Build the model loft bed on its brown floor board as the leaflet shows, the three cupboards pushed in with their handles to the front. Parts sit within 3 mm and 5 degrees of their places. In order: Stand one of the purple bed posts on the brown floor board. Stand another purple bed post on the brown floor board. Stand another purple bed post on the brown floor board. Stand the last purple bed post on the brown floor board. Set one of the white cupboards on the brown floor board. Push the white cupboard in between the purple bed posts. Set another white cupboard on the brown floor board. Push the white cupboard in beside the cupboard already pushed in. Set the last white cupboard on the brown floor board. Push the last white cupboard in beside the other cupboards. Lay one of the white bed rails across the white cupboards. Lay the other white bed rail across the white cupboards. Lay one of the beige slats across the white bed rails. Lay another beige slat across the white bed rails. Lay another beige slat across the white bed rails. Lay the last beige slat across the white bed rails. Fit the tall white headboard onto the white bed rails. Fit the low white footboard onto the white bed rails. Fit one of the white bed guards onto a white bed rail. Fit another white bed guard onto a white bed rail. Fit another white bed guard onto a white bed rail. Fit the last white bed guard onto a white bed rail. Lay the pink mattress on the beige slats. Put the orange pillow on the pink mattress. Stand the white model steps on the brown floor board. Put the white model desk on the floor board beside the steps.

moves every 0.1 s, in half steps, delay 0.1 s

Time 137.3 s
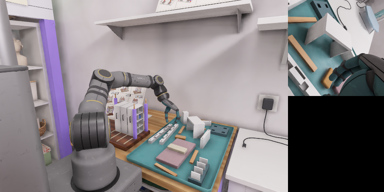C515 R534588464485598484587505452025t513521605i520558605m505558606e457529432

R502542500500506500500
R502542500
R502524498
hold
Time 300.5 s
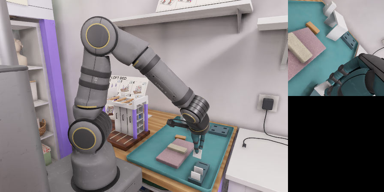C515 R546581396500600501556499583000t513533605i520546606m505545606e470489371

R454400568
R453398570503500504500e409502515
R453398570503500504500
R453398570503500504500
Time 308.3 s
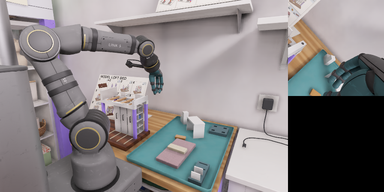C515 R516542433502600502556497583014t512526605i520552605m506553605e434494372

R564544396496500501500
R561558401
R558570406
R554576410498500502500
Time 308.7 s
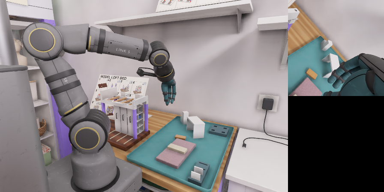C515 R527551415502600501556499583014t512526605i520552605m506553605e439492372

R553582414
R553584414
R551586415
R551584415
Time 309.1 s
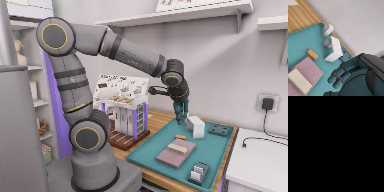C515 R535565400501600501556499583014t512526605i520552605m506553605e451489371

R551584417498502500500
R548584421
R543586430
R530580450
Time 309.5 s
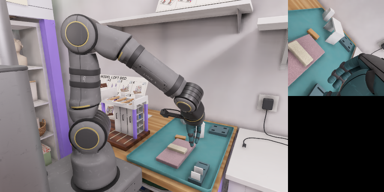C515 R543577388500600500556500583014t512526605i520552605m506553605e463488370

R520570470
R508546489
hold
R500506500
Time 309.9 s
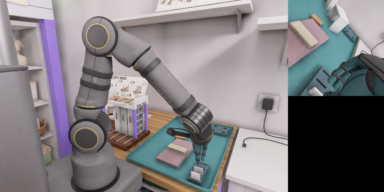C515 R546588383500600500556500583014t512526605i520552605m506553605e476490370

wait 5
R500498502
hold
hold
hold
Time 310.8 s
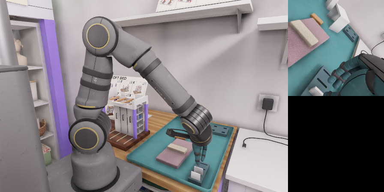C515 R546588383500600500556500583014t512526605i520552605m506553605e476490370

R500518502
R500534502
R500546502
R502544500
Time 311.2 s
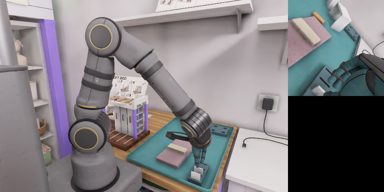C515 R546593383500600500556500583014t512526605i520552605m506553605e479491370

R500532500
hold
hold
Rt500504500i500498500m500497500
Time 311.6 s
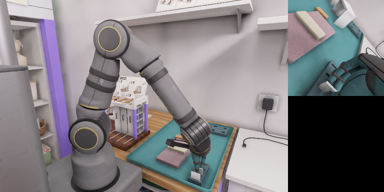C515 R546597383500600500556500583014t512526605i520552605m506553605e482492370

Rt500506500i500496500m500495500
Rm500495500
Rt500506500i500496500m500495500
Rt500505500i500496500m500495500
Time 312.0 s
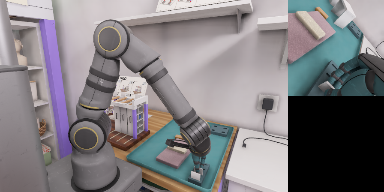C515 R546597383500600500556500583004t512532605i520549605m506548605e482492370

Rt500505500i500496500m500495500
Rt500500499i500495500m500499499
Rt501505498i500499499m499498498
Rt501507497m499497498
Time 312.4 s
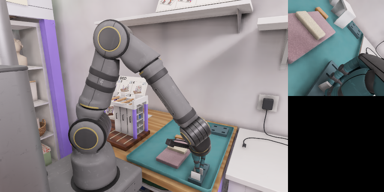C515 R546597383500600500556500583002t512532605i520546606m506546606e482492370

Rt501508498
Rt501506498
hold
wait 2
R502498502
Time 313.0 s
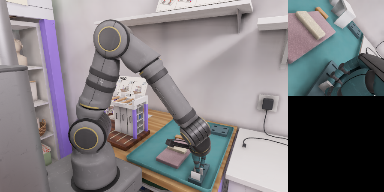C515 R546597383500600500556500583001t513533604i520547605m505546605e482492370

R502496502
R502492502
R500486500
R500482500
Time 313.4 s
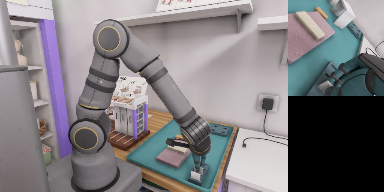C515 R546596383500600500556500583001t513533604i520547605m505546606e481491370

R500474500
R500470502
R500476502
hold
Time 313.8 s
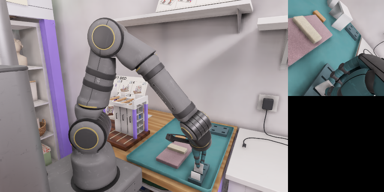C515 R546591383501600500556500583001t513533604i520547605m505546605e478490370

R502496500t499505499i499497499
hold
hold
hold
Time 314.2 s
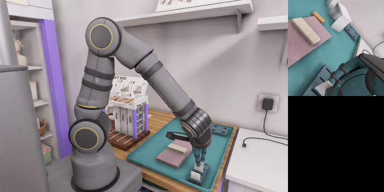C515 R546591383500600500556500583001t512533605i520547605m505546605e478490370

hold
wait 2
R486482514498498502500
R472464529497496505500
R453442548495494509500
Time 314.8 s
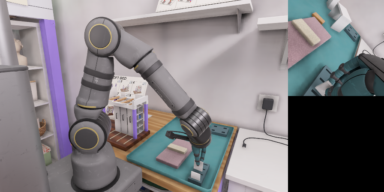C515 R544589385500600499556501583001t512533605i520547605m505546605e474489370

R441428558494494511500
R434420565494494513500
R432416568492494513500
R432416570492492513500
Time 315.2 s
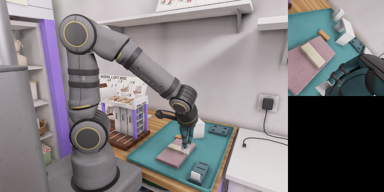C515 R533576395493600495552507585001t512533605i520547605m505546605e457488370

R430414570492492513500
R430414568492492513500
R430414570492494513500
R430418570492494513500
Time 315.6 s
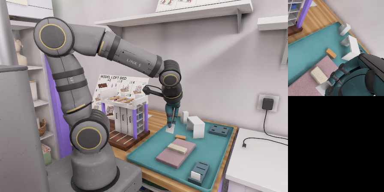C515 R521561406487599490548515586001t512533605i520547605m505546605e444490369

R429420572494494513500
R423426577494494511500
R420434580493494509500
R414448585493496505500
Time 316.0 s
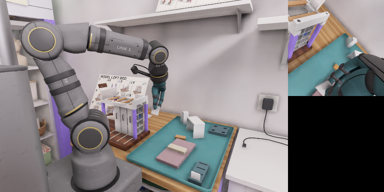C515 R509550417482597486545521587001t512533605i520547605m505546605e439492368

R411462587492498503500
R409478588494502499500e487508484
R407490590495502497500e493506481
R407496588501504494500e498504476
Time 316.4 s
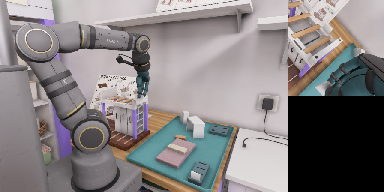C515 R492543434482596480544526586001t512533605i520547605m505546605e434494366

R405498588509506492500e493504483
R405498588517508491500e487508484
R405498586523508490500e489506484
R407500586527508492500e490508485
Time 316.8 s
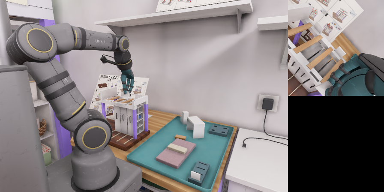C515 R476543449487598487549518585001t512533605i520547605m505546605e433495363

R408500584529508493500e496504487
R414508579532506497500e500502490
R424514569533506501500e507498493
R449528549527504502500e505498495
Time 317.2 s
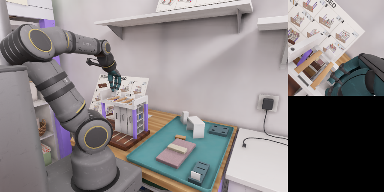C515 R462544461490599502553503585001t512533605i520547605m505546605e433495362

R474538527
R492532511
R501518504
hold
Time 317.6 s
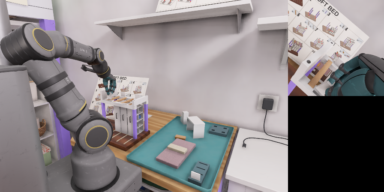C515 R456549467489599512554496584001t512533605i520547605m505546605e433495361

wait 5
R504500499
hold
hold
hold
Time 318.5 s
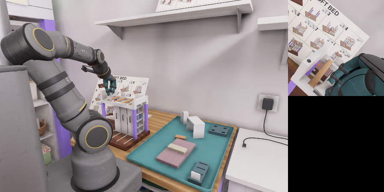C515 R457549466489599512554496584001t512533605i520547605m505546605e433495361

R502500502494500503500
R502500502491500506500
R502504502491500506500
R504510501
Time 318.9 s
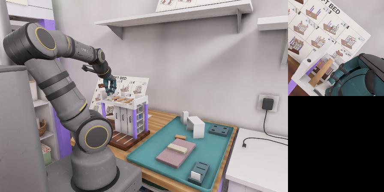C515 R457550467487599508554500584001t512533605i520547605m505546605e435494363

R502514502
R502512502
R504508499500500498500
R508504497497500496500
